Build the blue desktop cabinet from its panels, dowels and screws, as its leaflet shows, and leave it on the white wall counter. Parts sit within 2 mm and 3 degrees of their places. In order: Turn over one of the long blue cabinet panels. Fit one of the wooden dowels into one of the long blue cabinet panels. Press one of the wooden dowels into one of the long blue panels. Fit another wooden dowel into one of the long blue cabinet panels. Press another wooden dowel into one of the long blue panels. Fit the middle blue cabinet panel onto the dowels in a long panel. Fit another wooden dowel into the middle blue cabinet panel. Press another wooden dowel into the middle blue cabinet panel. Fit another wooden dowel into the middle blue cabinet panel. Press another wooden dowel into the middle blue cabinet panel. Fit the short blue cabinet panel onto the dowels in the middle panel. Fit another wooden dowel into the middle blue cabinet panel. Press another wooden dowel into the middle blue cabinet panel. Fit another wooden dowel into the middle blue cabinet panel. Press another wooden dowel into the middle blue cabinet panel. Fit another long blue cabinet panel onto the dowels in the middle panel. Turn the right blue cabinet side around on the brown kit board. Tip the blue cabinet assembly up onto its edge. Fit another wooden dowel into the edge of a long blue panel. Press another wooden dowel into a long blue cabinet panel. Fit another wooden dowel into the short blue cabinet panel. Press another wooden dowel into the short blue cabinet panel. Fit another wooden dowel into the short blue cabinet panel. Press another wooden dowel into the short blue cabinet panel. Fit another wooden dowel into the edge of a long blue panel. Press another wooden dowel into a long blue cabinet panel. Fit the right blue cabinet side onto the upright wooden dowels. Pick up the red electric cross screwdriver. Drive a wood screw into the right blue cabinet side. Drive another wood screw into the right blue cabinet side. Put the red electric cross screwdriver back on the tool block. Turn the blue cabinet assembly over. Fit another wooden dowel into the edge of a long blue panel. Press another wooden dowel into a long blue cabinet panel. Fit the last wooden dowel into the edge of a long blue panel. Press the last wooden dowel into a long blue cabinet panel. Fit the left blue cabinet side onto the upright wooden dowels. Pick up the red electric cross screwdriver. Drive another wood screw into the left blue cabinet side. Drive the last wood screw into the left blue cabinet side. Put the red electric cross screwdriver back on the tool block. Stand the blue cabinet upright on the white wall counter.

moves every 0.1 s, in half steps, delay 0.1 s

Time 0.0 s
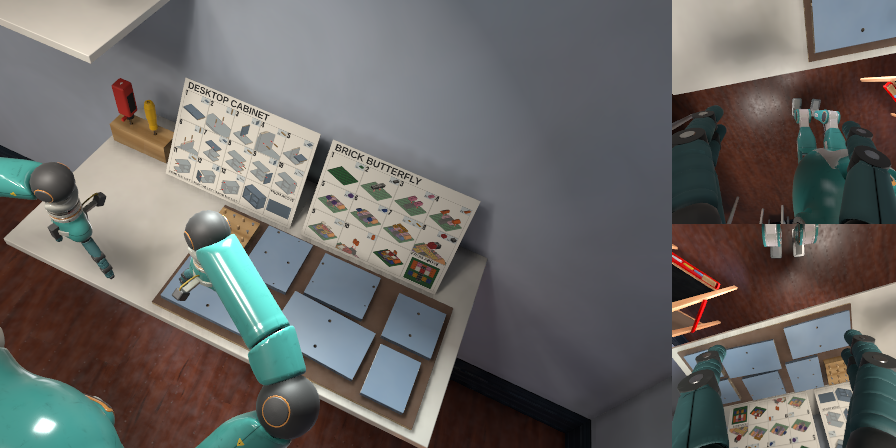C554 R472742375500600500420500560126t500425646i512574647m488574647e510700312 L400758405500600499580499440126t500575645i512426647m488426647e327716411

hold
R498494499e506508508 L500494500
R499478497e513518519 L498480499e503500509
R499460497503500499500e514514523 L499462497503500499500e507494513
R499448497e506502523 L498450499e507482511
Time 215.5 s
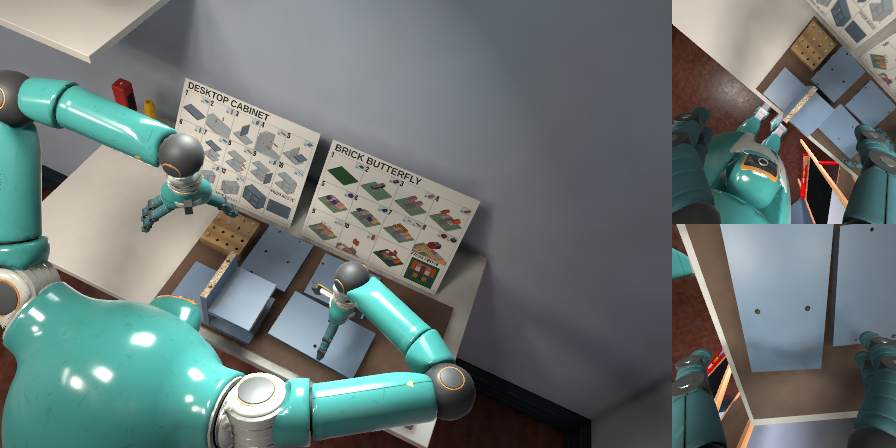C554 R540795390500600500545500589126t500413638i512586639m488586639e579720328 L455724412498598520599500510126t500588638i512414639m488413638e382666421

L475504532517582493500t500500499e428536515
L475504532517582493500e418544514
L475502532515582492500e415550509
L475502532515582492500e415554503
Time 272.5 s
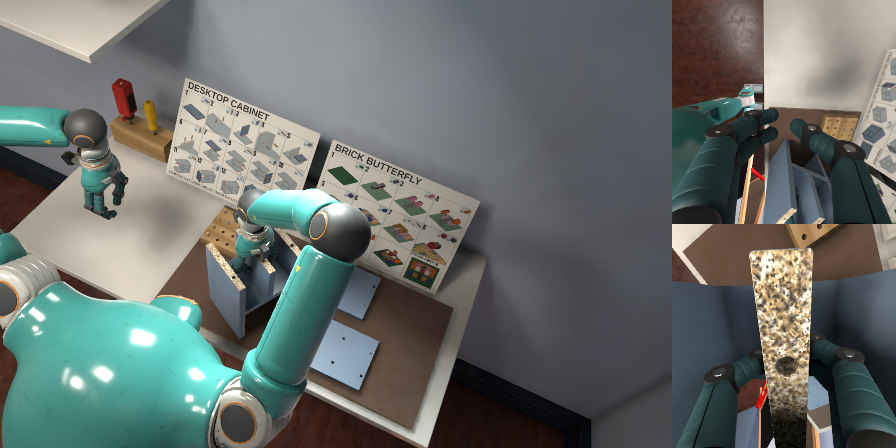C554 R488774413500600500578500563009t500488644i512514645m488514646e526669370 L410746429500600501540499592013t500516645i512486647m488486646e337687412

R498504499e498506506
R501500498e499502502
R501498498e499502502
Re498500499
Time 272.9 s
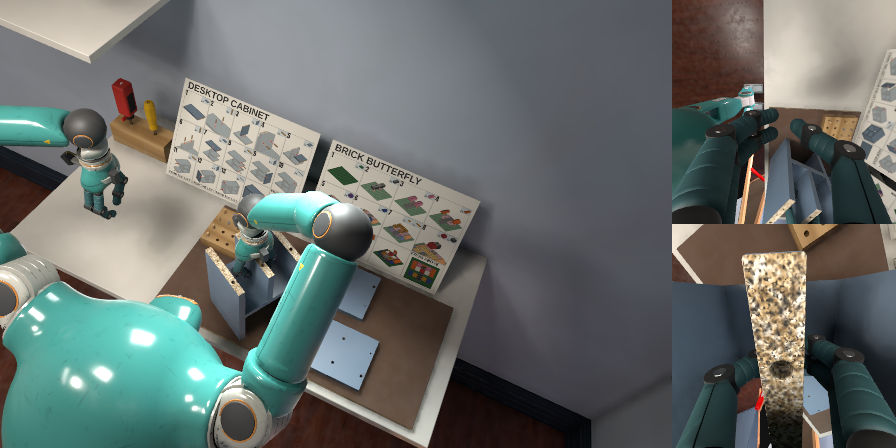C554 R488776413500600500578500563009t500487644i512514645m488514646e526670370 L410746429500600501540499592013t500516645i512486647m488486646e337686412

hold
hold
hold
Rt500528483i500476487m500474486
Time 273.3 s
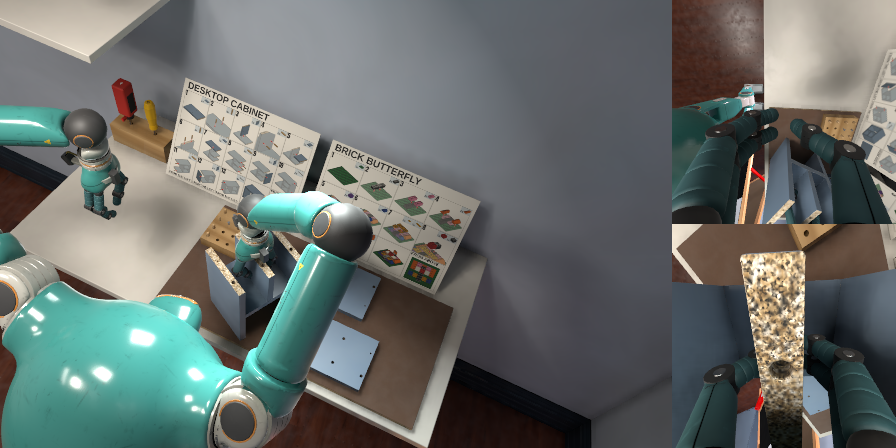C554 R488776413500600500578500563009t500487644i512514645m488514646e526669370 L410746429500600500540500592013t500516645i512486647m488486646e337686412

R503502499t500514494i500488495m500487495
Rt500499500i500500501m500500501
Rt500499500i500502500m500502500
R503500499t500498500i500503500m500503500
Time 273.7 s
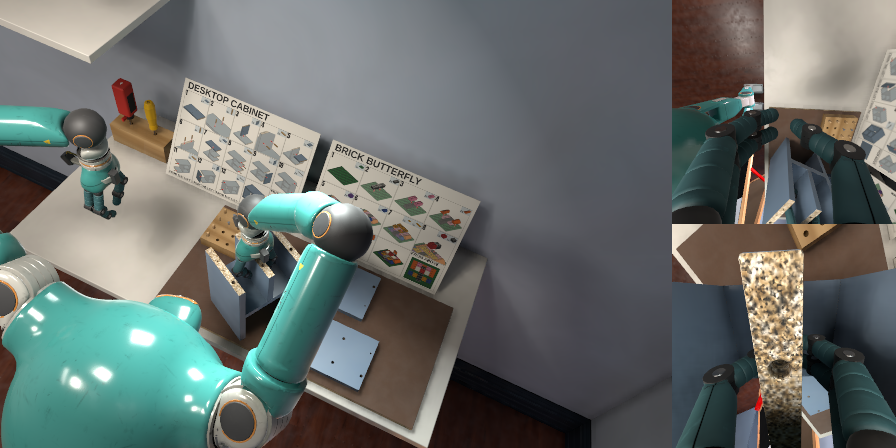C554 R488776413500600500578500563011t500486644i512514646m488514646e526669370 L410746429500600501540499592013t500516645i512486647m488486646e337686412

R502492501t500497500i500504500m500504500
R502484501t500494500i500506500m500506500
R500486500t500493500m500506500
Ri500504500
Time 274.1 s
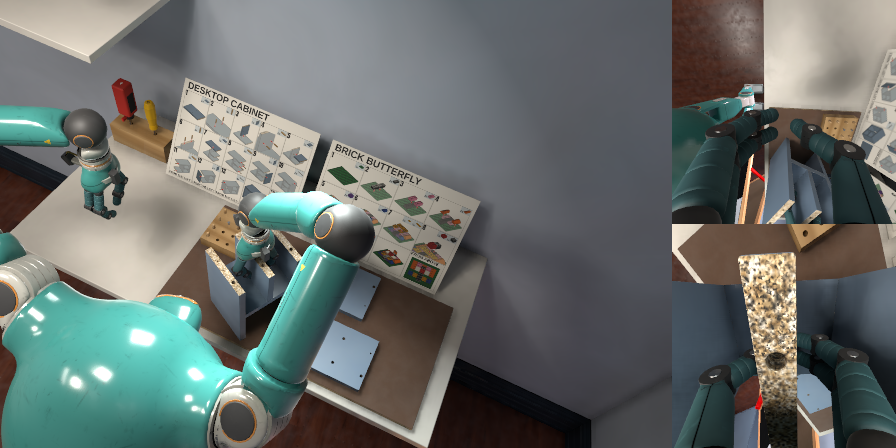C554 R489775413500600500578500563020t500481645i512518646m488518646e527669369 L410746429500600500540500592013t500516645i512486647m488486646e337686412

Rt500497501i500503501
hold
R500494500 L502502501
R500472500 L517518512
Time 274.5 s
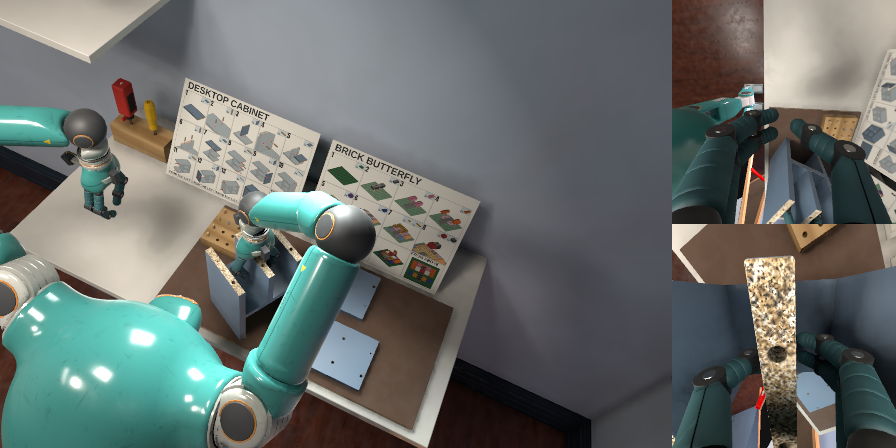C554 R489774413500600500578500563030t500476646i512523647m488522646e527669369 L410746429500600501540499592013t500516645i512486647m488486646e337686412

R499444502 L537538524
R502414501 L556558536
R510400495500498500500 L570574545498500499500
R543422478500490500500e556490442 L576580546
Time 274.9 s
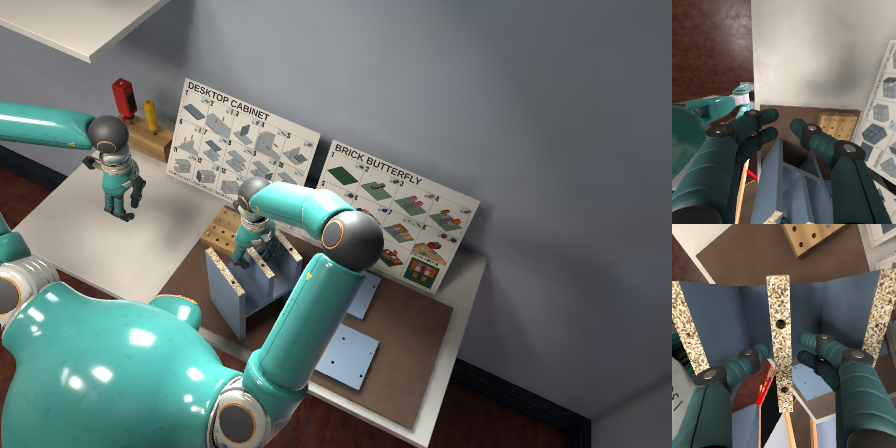C554 R489760413500600500578500563030t500476646i512523647m488522646e529665364 L419756435500600500540500592013t500516645i512486647m488486646e345684418

R578456459500482500500t500496500i500504500m500505501 L578580547
R598482449498478499500t500488500i500512500m500513501 L579580550
R603494444499478497500t500480500i500520500m500521500e593536422 L578580547e596522549
R603502444501478498500t500475500i500525500m500525500e588544418 L575580548501500498500e595530544
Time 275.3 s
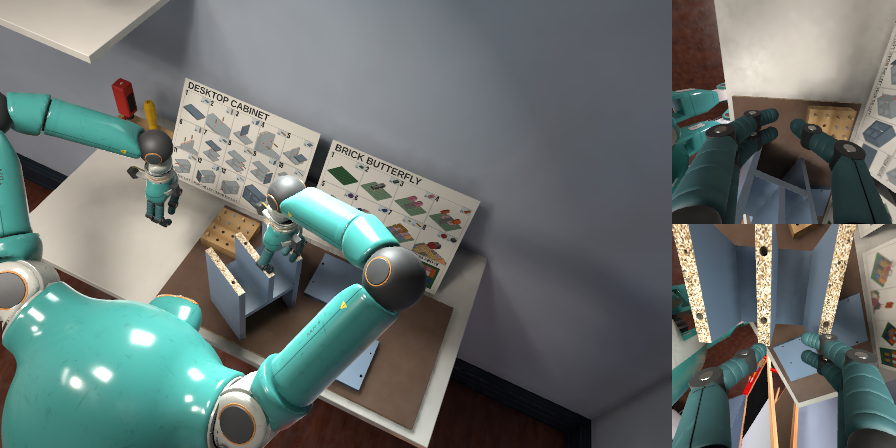C554 R505751404500600500568500573044t500469646i512530647m488530647e544665349 L436773445499600499540501592013t500516645i512486647m488486646e365685431

R605502447500478500500t500473500i500528500m500527500e573542412 L573580548
R603502446498478499500t500472499i500528499m500528499e563546411 L569574542
R598514447498478499500t500476499i500527498m500527498e562562416 L556570534
R581546454499482497500t500476494i500527492m500527492 L537560524
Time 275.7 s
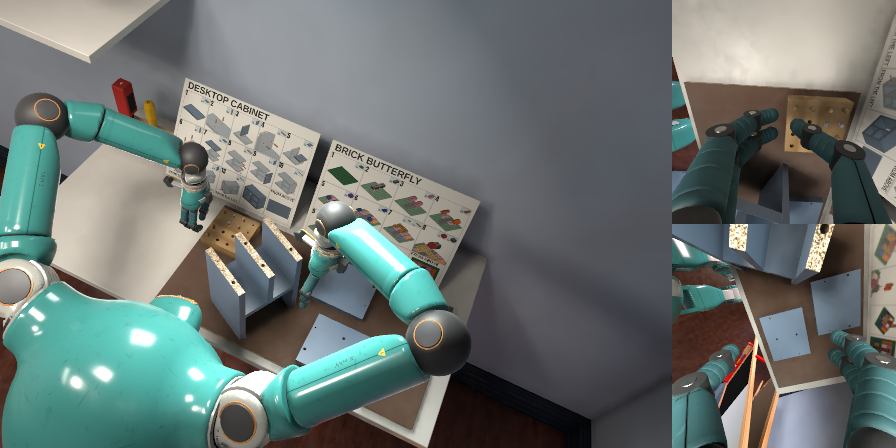C554 R528752392499600500555500584110t500436646i512563647m488563647e561675330 L451791455499600499540501592013t500516645i512486647m488486646e386694440

R563576465499486497500t500481492i500519492m500519492 L519548514
R548600473498490499500 L505536506
R540606479500492500500 L499522502
R536608480501492498500 L500512500
